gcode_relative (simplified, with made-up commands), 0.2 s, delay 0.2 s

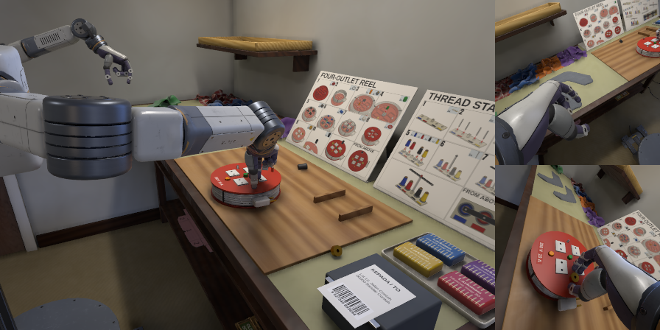R 572 -345 870, 8 12 -99, 57 81 15, 26, tips 15 26 124, 24 67 125, 6 68 125, -10 40 66, -22 39 59. L 422 360 1030, -10 -36 -93, -97 23 2, 27, tips 15 -14 124, 21 -77 125, 6 -34 76, -9 -32 67, -20 -34 61. Base. Camera 162 -966 1225, 49 78 -39, 85 -53 0

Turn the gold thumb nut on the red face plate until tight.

T1 G91 G1 X0.0 Y0.0 Z0.0 A0.0 B0.0 C0.0 S17.7
T1 M100 (thumb) 0.0 4.9 0.0
T1 M100 (index) 0.5 -4.7 -0.5
T1 M100 (middle) 0.0 -4.9 0.0
T2 G91 G1 X0.0 Y0.0 Z0.0 A0.0 B0.0 C0.0 S26.9
